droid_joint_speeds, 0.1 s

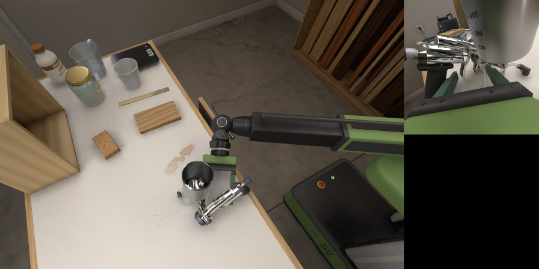R joints -55 259 -109 91 -90, 290 776 931, -79 52 -33, 56 83 -1, 78. Torso joints 514. Camera 126 884 1656, 48 -21 -85, -47 -88 -4

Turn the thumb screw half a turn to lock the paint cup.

[0.00, -0.018, -0.01, -0.09, 0.03, 0.29, -0.001]
